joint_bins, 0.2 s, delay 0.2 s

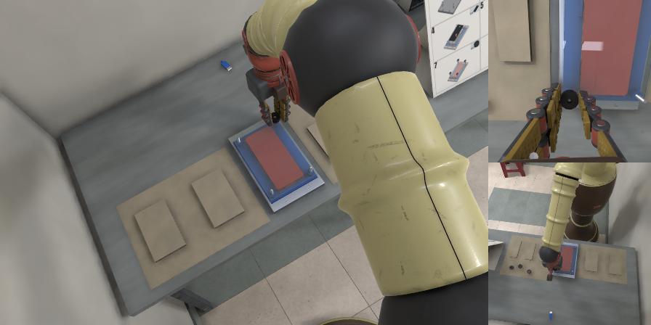R joints 40 40 28 69 0 42 163, 553 -440 66, 0 0 -100, 39 92 0, 24. Torso joints 330. Base. Camera 236 -28 900, 33 -29 -90, -82 -55 -13

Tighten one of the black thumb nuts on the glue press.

128 128 128 128 128 128 130 75 128 128 128 128
